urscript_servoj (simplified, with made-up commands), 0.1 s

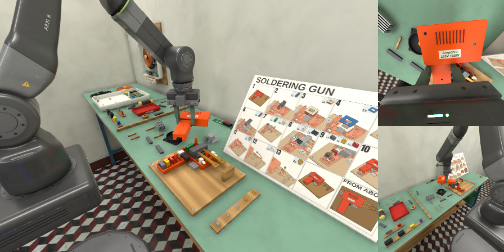R joints -1 40 96 0 44 -38, 515 -55 113, 1 0 -100, 64 -77 1, 45. Torso joints 487. Base. Camera 179 -540 402, 52 72 -47, 79 -61 -5
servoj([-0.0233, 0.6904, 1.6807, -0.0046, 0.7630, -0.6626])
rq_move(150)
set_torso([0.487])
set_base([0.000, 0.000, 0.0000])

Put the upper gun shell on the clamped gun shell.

servoj([0.0754, 0.6487, 1.7795, -0.0053, 0.7114, -0.4462])
rq_move(173)
set_base([0.000, 0.000, -0.0001])
